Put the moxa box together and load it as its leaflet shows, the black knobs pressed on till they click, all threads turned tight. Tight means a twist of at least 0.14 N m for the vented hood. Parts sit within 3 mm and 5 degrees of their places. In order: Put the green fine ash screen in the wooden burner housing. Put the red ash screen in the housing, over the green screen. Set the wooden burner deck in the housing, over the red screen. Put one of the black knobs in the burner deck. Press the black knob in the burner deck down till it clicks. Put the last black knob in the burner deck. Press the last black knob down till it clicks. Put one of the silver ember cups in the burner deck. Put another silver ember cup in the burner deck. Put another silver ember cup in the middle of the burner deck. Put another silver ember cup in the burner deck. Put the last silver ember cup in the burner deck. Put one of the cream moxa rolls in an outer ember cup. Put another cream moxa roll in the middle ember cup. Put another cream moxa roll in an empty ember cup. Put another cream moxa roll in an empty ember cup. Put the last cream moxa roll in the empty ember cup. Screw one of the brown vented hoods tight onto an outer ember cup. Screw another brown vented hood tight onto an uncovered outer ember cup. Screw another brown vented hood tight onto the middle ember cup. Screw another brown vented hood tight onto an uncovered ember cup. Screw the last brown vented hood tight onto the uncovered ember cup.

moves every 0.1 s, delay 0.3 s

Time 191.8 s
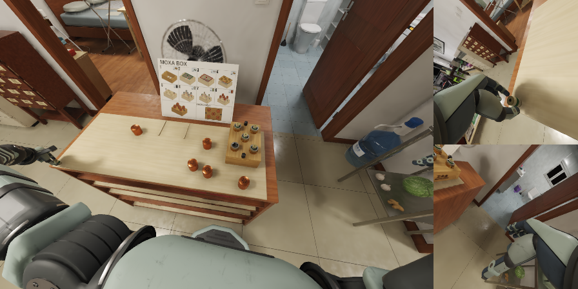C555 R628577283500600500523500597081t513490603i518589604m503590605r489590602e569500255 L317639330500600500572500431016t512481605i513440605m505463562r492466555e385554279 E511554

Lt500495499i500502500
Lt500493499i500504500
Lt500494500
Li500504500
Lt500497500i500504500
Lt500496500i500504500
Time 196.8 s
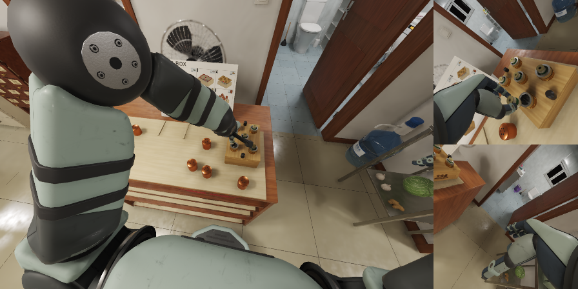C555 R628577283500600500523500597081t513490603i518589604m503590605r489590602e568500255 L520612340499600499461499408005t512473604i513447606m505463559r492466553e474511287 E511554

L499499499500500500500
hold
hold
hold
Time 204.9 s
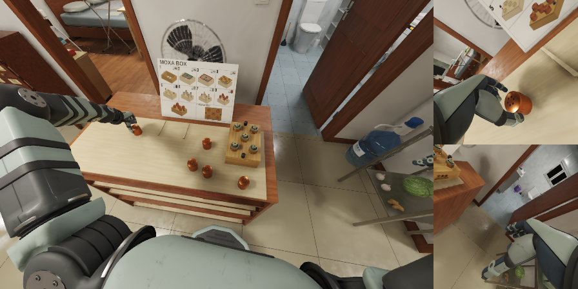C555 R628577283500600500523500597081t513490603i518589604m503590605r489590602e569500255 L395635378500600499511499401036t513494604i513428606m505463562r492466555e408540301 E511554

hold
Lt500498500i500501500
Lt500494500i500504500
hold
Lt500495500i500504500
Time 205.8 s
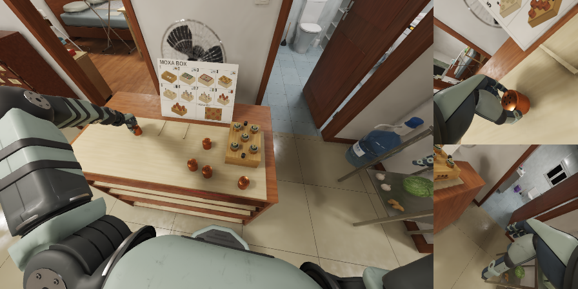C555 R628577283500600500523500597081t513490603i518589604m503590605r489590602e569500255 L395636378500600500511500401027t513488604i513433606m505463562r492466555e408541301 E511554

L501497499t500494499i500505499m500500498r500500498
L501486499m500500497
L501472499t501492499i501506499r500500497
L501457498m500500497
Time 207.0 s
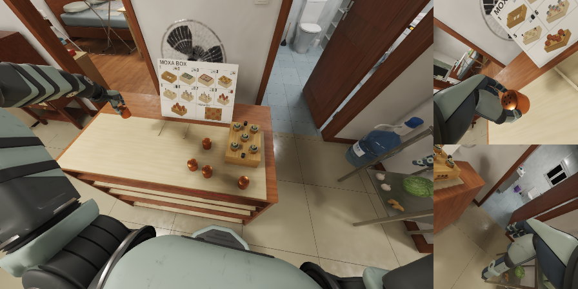C555 R628577283500600500523500597081t513490603i518589604m503590605r489590602e568500255 L395602378500600500511500401025t513487605i513435605m505463556r492465550e412522291 E511554

hold
B500497500
B500489500
B500477500
B500465499
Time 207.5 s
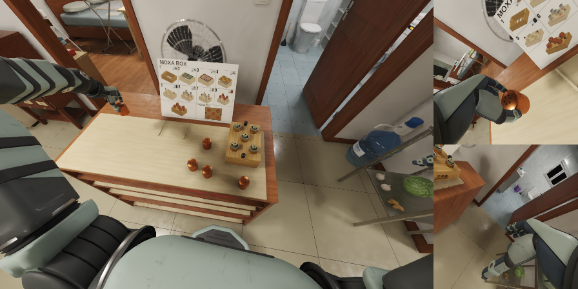C555 R628577283500600500523500597081t513490603i518589604m503590605r489590602e569500255 L395600378500600499511499401025t513487605i513435605m505463556r492465550e413521290 E511554

B501454499
Lt501493499r500500499 B501445499
B501439499
B500435499
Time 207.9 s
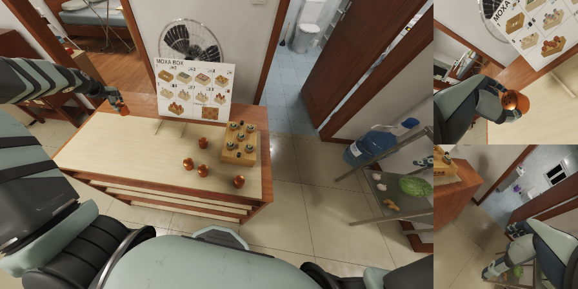C555 R629577282500600500523500597081t513490603i518589604m503590605r489590602e574500254 L396601377500600499511499401025t513487605i513435605m505463556r492465550e417521289 E511554

B500435500
B500437500
B501440499
B501447499
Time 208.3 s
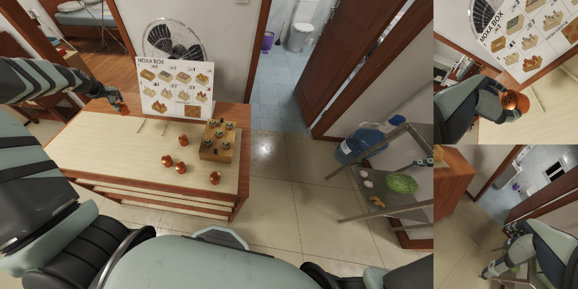C555 R628577283500600500523500597081t513490603i518589604m503590605r489590602e572500254 L395600378500600499511499401025t513486605i513435605m505463556r492465549e415521289 E511554

B501455499
B500465499
B500477500
B500490500
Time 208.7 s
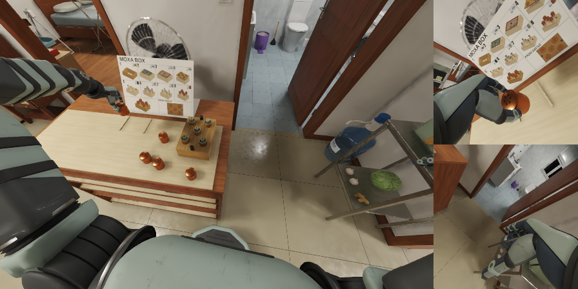C555 R628577283500600500523500597081t513490603i518589604m503590605r489590602e570500255 L394600378500600500511500401025t513486605i513435605m505463556r492465549e413521290 E511554

hold
hold
hold
hold
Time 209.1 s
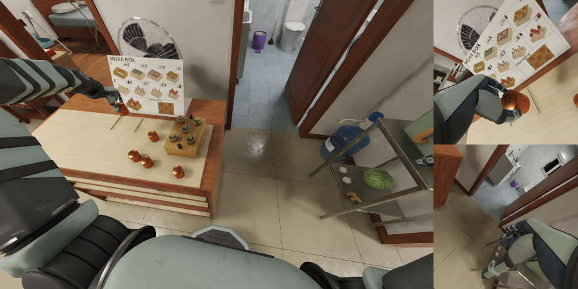C554 R627577283500600500523500597081t513490603i518589604m503590605r489590602e566500255 L394600378500600500511500401025t513486605i513435605m505463556r492465549e410521290 E511554

hold
hold
hold
hold
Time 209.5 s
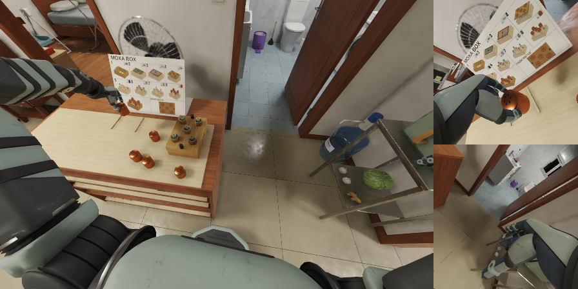C555 R628577283500600500523500597081t513490603i518589604m503590605r489590602e568500255 L395600378500600500511500401025t513486605i513435605m505463556r492465549e412521290 E511554

E501500
E517499
E546497
E579494
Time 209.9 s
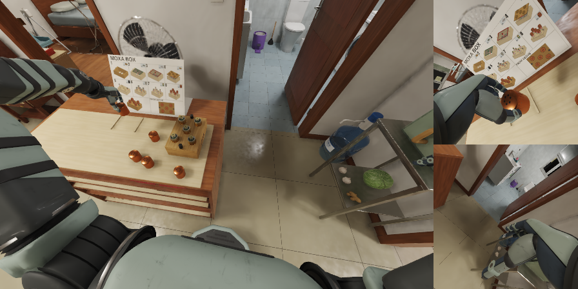C555 R628577283500600500523500597081t513490603i518589604m503590605r489590602e569500255 L395600378500600500511500401025t513486605i513435605m505463556r492465549e412521290 E511554

E602492
E605492
E586494
E553496
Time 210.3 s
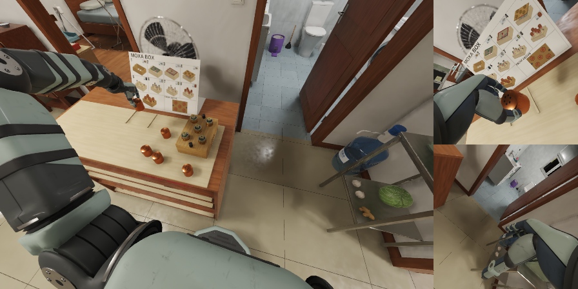C554 R635577256500600500542500591081t513490603i518589604m503590605r489590602e572501241 L425601396500600500491500400025t513486605i513435605m505463556r492465549e425521306 E522554

hold
hold
hold
hold
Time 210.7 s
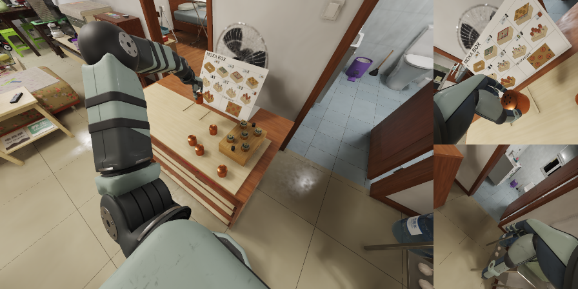C552 R636578209500600500570500571081t513490603i518589604m503590605r489590602e571501216 L485601411500600500458500409025t513486605i513435605m505463556r492465549e455522327 E542552

hold
hold
L506500489500498500500
L513501479500496500500
L522501467500494500500
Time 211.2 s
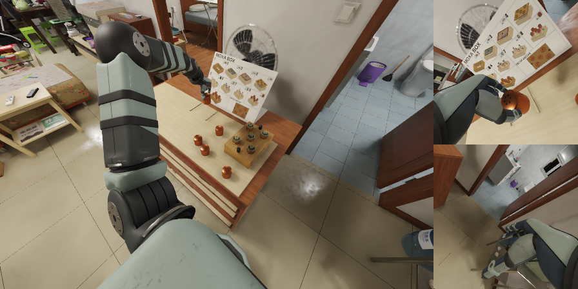C552 R635578207500600500571500570081t513490603i518589604m503590605r489590602e570501215 L488601411500600500457500410025t513486605i513435605m505463556r492465549e456522328 E543552

L527502460500493500500
L529503456500492500500
L529504455500492500500
L530505455500492500500
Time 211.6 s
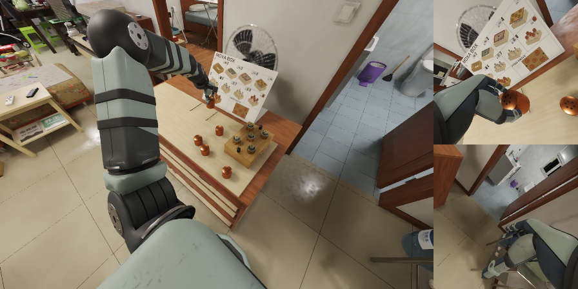C552 R635578207500600500571500570081t513490603i518589604m503590605r489590602e570501215 L497602398500600500465500406025t513486605i513435605m505463556r492465549e460516323 E543552

L529504456500491500500
L529504456500491500500
L529504456500492500500
L529505457500492500500
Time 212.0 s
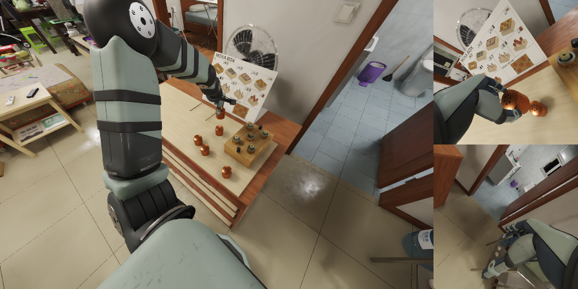C552 R635578207500600500571500570081t513490603i518589604m503590605r489590602e570501215 L508604382500600500476500403025t513486605i513435605m505463556r492465549e469509315 E543552

L526505460500492500500
L519506470500494499500
L512508482499497499500
L504506492
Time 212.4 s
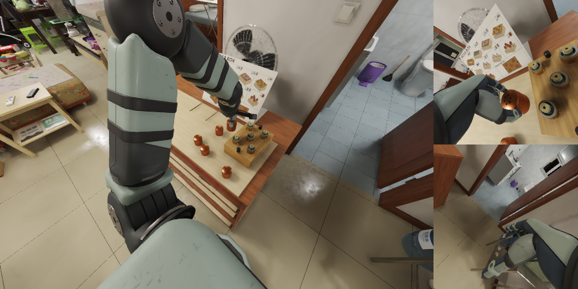C552 R635578207500600500571500570081t513490603i518589604m503590605r489590602e570501215 L520607364499600500488500401025t513486605i513435605m505463556r492465549e483506307 E543552

hold
L499499500
hold
hold
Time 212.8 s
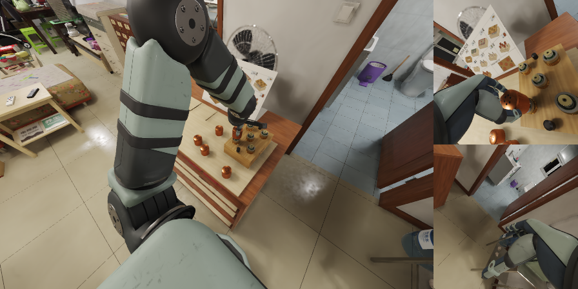C552 R635578207500600500571500570081t513490603i518589604m503590605r489590602e570501215 L523609359500600500490500400025t513486605i513435605m505463556r492465549e487506306 E543552

hold
L498500500
hold
L498500500
hold
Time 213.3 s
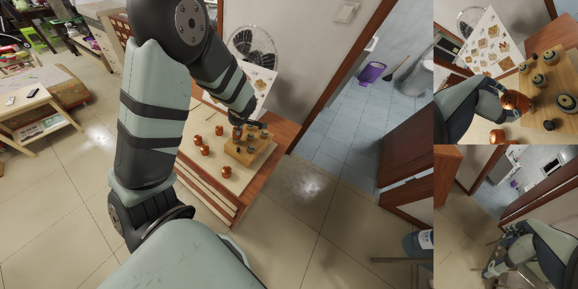C552 R635578207500600500571500570081t513490603i518589604m503590605r489590602e570501215 L523609360500600500490500400025t513486605i513435605m505463556r492465549e487506306 E543552

L499499500501499500500
hold
L499503500500500500500
L500510500
L500515500499500501500
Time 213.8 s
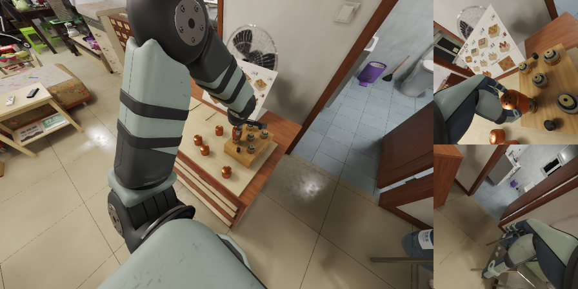C552 R635578207500600500571500570081t513490603i518589604m503590605r489590602e570501215 L523609360500600500491500400025t513486605i513435605m505463556r492465549e487507305 E543552

L500517500
L499515500
L499514499
L499511499
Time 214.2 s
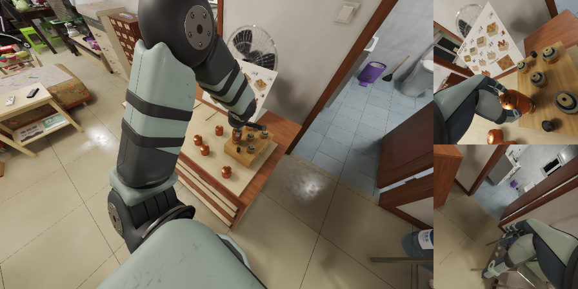C552 R635578207500600500571500570081t513490603i518589604m503590605r489590602e570501215 L524613360499600499491499400025t513486605i513435605m505463556r492465549e490509308 E543552

L499505499
hold
hold
hold
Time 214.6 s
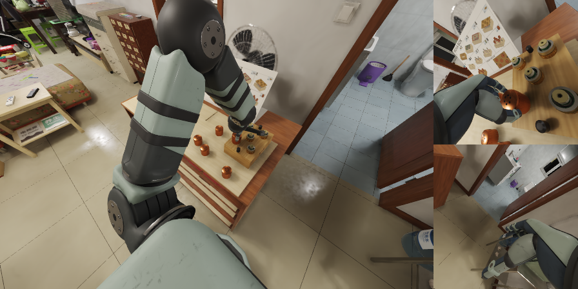C552 R635578207500600500571500570081t513490603i518589604m503590605r489590602e570501215 L524619360499600499491499400025t513487605i513435605m505463556r492465549e492512311 E543552

L499500500500520500500
L499500500500541500500
L498500500500550500500
L498500500500550500500
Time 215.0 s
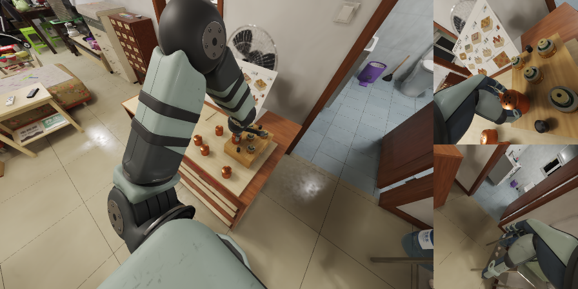C552 R635578207500600500571500570081t513490603i518589604m503590605r489590602e570501216 L523619360499600499481499402025t513487604i513435605m505463556r492465549e489511312 E543552

L498500500500553500500
L499501500501555500500
L499501500501556500500
L499501500500556500500
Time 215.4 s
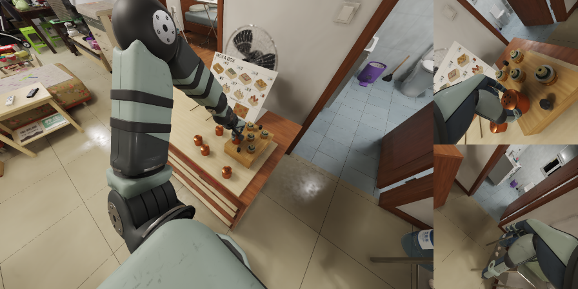C552 R635578207500600500571500570081t513490603i518589604m503590605r489590602e570501215 L524619360499600500415499447025t514486604i513435605m505463556r492465549e469514321 E543552

L499500499500556500500
L499501499500556501500
L499501499500557501500
L499500499500556501500
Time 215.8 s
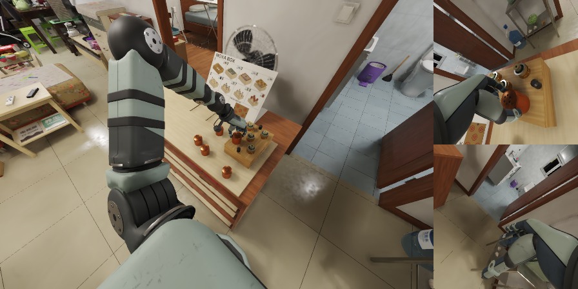C552 R635578207500600500571500570081t513490603i518589604m503590605r489590602e570501215 L524619360500600501403500525025t514486604i513434605m505463556r492465549e465522329 E543552

L499501498500556501500
L499501498500555501500
L499500498500556501500
L499500498500555501500
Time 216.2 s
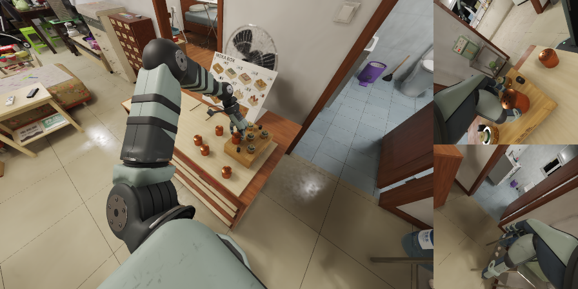C552 R635578207500600500571500570081t513490603i518589604m503590605r489590602e570501215 L524619360500600501442499582025t514486604i513434605m505463556r492465549e476532335 E543552

L499501498500555501500
L499501498500555500500
L499500498500541500500
L499500498500520501500
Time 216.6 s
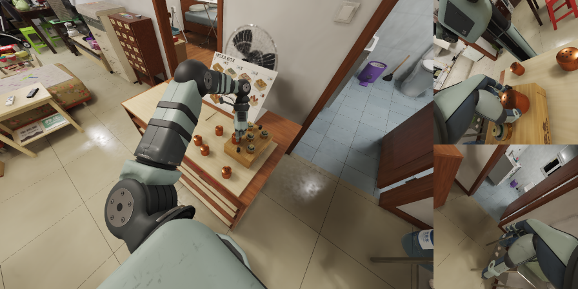C552 R635578207500600500571500570081t513490603i518589604m503590605r489590602e570501215 L524619360501600500519499598025t513486604i513434605m505463556r492465549e489543336 E543552

hold
hold
Lt499496500i500504500
L499499499t500499500i500501500
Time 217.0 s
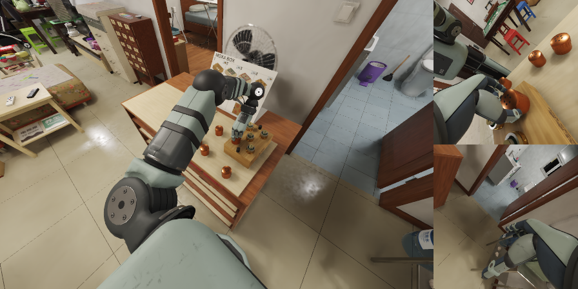C552 R635578207500600500571500570081t513490603i518589604m503590605r489590602e570501215 L524619360501600500554500584025t514487604i513435605m505463556r492465549e496545334 E543552

Lt501500500i500499500
Lt501500500
Lt500501500i500499500
L498498499501499500500i500499500
L498492499501492500500t500504500i500497500
L499488499500482499500t499505500i500495500m500500502r500501502
L499491499500465499500i500495500m500500504r500501504
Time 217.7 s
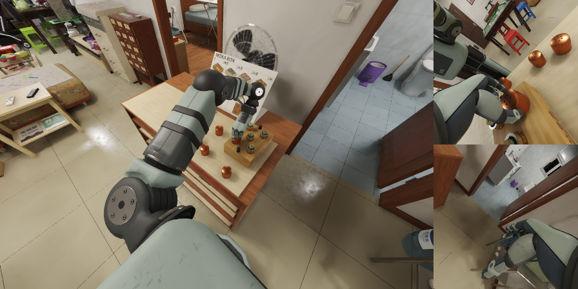C552 R635578207500600500571500570081t513490603i518589604m503590605r489590602e570501215 L524619359500600500554500584028t514489605i513433605m505463556r492465549e496545334 E543552

L498496499500451499500m500500505r500501504
L498499499499444500500m500500504r500500503
L499499500499443500500r500500502
L500499500500442499500r500500502
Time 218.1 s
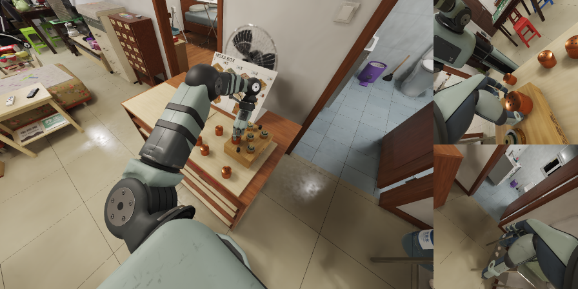C552 R635578207500600500571500570081t513490603i518589604m503590605r489590602e570501215 L524616359501600501520499598035t513493605i513428605m505463559r492466552e487540336 E543552

L499499499501443499500m500500501e466471489
L499499499500443499500
L499499499500443500500
L500499500500443500500
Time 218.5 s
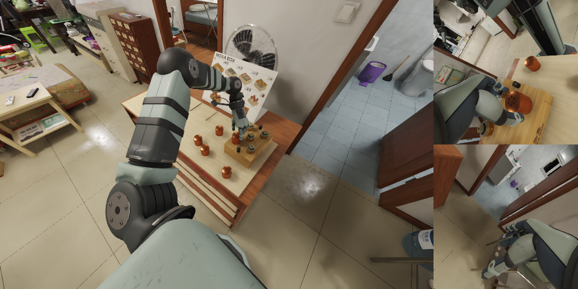C552 R635578207500600500571500570081t513490603i518589604m503590605r489590602e570501215 L524616359500600501441499581036t513494605i513428605m505463562r492466555e473529333 E543552

L500499500501443500500
L500499499501443499500
L500498499501442499500
L500498499500443499500
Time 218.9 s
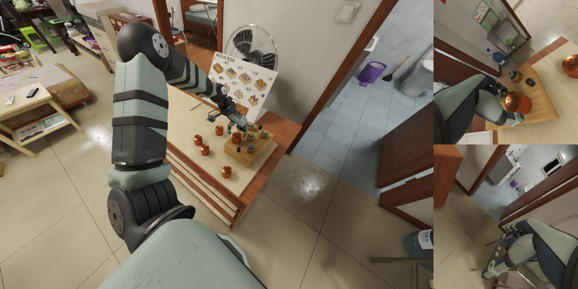C552 R635578207500600500571500570081t513490603i518589604m503590605r489590602e570501215 L524616359499600500400499501036t513494605i513428605m505463562r492466556e463519326 E543552

L500498500500445500500e536484480
L501499500500446500500
L501499500501447499500
L501500499501446499500
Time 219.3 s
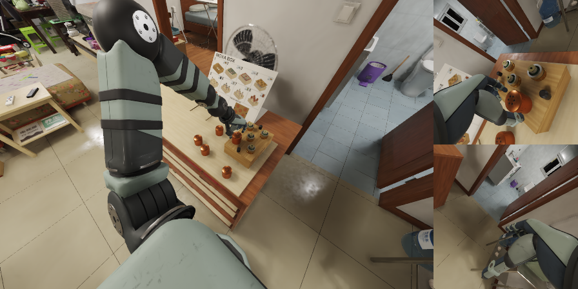C552 R635578207500600500571500570081t513490603i518589604m503590605r489590602e570501215 L524616359499600499424499435036t513494605i513428605m505463562r492466556e471511318 E543552

L501499499500444500500
L500500499500442500500
L500500500500442500500
L500500500500442499500
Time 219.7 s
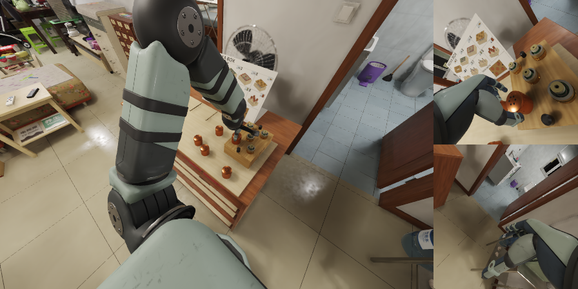C552 R635578207500600500571500570081t513490603i518589604m503590605r489590602e570501215 L523616360499600499491499400036t513494605i513428605m505463562r492466556e494511308 E543552

L499500500500442499500
L498501499499442500500
L498501499499443500500
L499500499500459500500
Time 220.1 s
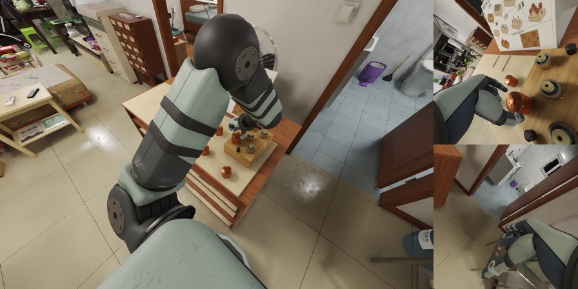C552 R635578207500600500571500570081t513490603i518589604m503590605r489590602e570501216 L523615360500600500568500427036t513494605i513428605m505463562r492466556e508520307 E543552

L500500499500482500500
hold
hold
hold
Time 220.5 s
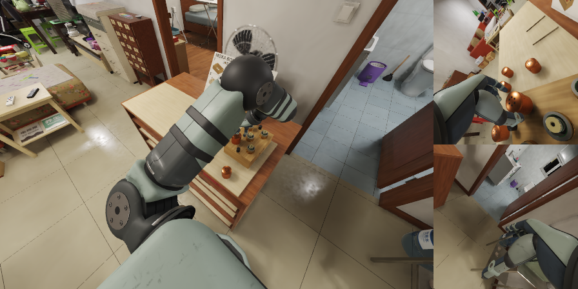C552 R635578207500600500571500570081t513490603i518589604m503590605r489590602e569501215 L524616359500600500599500485036t513494605i513428605m505463562r492466556e514530311 E543552

hold
hold
L498501500
L497500500
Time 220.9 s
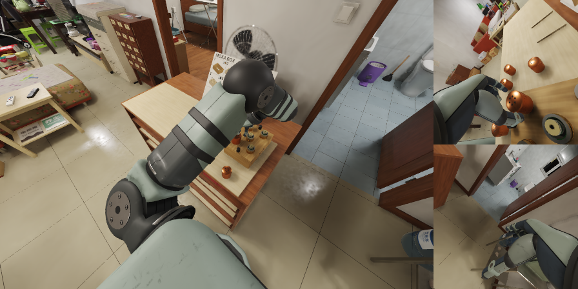C552 R635578207500600500571500570081t513490603i518589604m503590605r489590602e570501215 L524615360500600500599500486036t513494605i513428605m505463562r492466556e515531311 E543552

hold
hold
hold
L499504500500499500500t500498500i500503500
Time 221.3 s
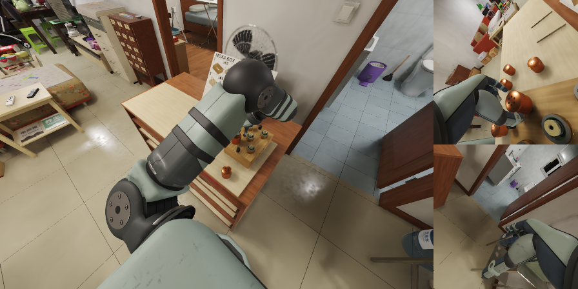C552 R635578207500600500571500570081t513490603i518589604m503590605r489590602e570501215 L523616360500600499599500486036t513494605i513428605m505463562r492466556e514531311 E543552

L498508500t500496500i500505500
L498509500t500496500i500505500
L498506500t500496500i500505500
Lt500496500i500505500
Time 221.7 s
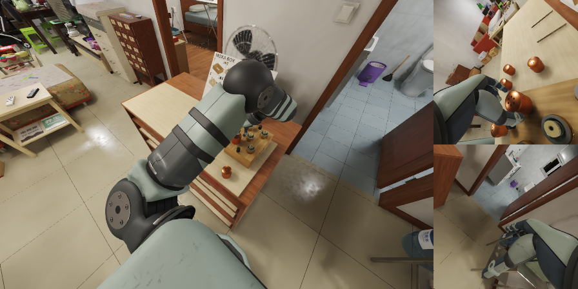C552 R635578207500600500571500570081t513490603i518589604m503590605r489590602e570501215 L523617360500600499599500487033t513492605i513430605m505463562r492466556e515532312 E543552

Lt499496500i500505500
L499500499t499501500i500501500
Lt500496500i501504500m500500499r500500499
Lt500491499i501508499m500500497r500500498
L499500499501504500500t500489498i501512498r500500497
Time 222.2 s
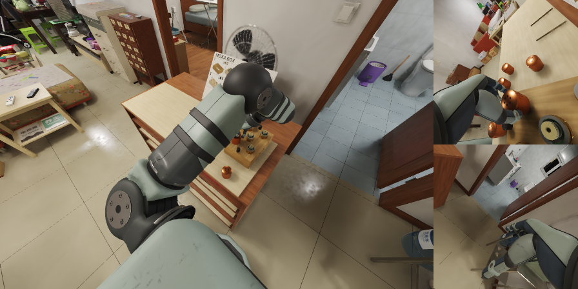C552 R635578207500600500571500570081t513490603i518589604m503590605r489590602e570501215 L523619360500600499599500487026t513488605i513435605m505463562r492466555e515532313 E543552

L499500500501522500500m500500497
L498499500500542500500t500488499i501513498m500500497r500500498
L499499499500553500500t500488499r500500498
L499499499500555500500m500500497r500500498
L499500500500555500500t500488498r500500498
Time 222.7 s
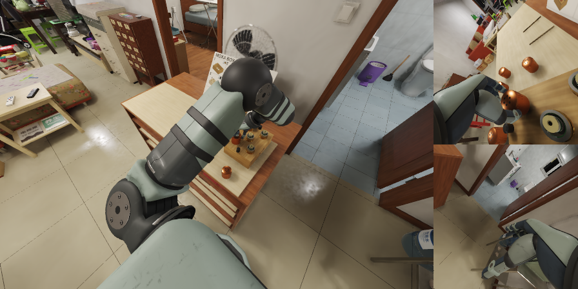C552 R635578207500600500571500570081t513490603i518589604m503590605r489590602e570501215 L523619360500600500591500458025t513487604i512436605m505463558r492466552e512527310 E543552

L499500500500555500500
L498500500500555500500m500500498r500499498
L498500500500554500500
L498500501501552500500
